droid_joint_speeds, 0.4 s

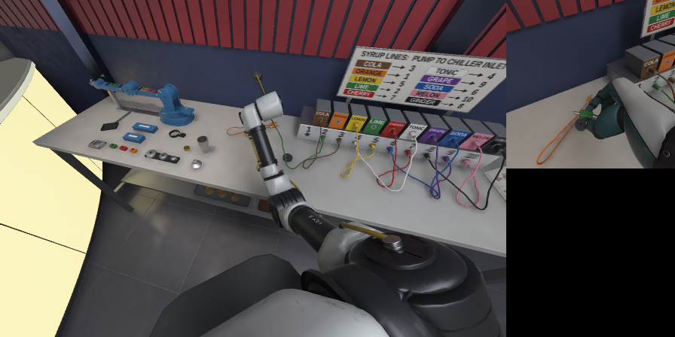R joints 40 8 88 -21 -75 87, 662 -361 207, 71 15 -68, 22 -98 2, 2, tips 14 35 124, 16 58 125, 7 45 62, -10 43 56, -22 42 51. Torso joints 353. Base. Head -25 48. Camera 79 -37 600, 58 -28 -76, -42 -91 1

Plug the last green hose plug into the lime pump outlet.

[0.02, 0.04, 0.13, -0.03, -0.12, 0.06, 1.00, -0.003, -0.025, 0.017, -0.007, 0.026, 0.019, 0.000, 0.000, 0.000, 0.000, 0.003, -0.001, -0.001, 0.003, -0.001, 0.000, 0.000, 0.000, 0.000, 0.00, 0.00]
